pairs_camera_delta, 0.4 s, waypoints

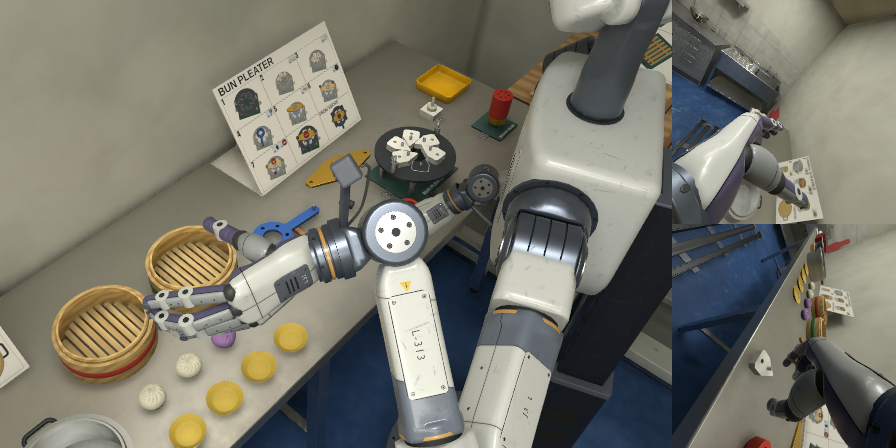R 172 25 1545, -40 26 88, -73 48 -48, 37, tips 15 11 124, 15 82 125, 6 44 74, -10 40 66, -22 39 60. L -160 42 701, -91 -15 38, 37 -70 61, 96, tips 15 12 123, 21 -106 124, 4 -106 125, -13 -107 122, -28 -104 102. Base. Camera 1220, 4 -67 -74

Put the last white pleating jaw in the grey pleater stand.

R: position x=-12 y=+43 z=-2 rotation rx=-0.1 ry=+0.2 rz=+0.3 thumb thumb_x=+0 thumb_y=+0 thumb_z=+0 index index_x=+0 index_y=+0 index_z=+0 middle middle_x=+0 middle_y=+0 middle_z=+0 ring ring_x=+0 ring_y=+0 ring_z=+0 little little_x=+0 little_y=+0 little_z=+0 | L: position x=+0 y=+0 z=+0 | base forward=+0 left=+0 turn_left=+0.0
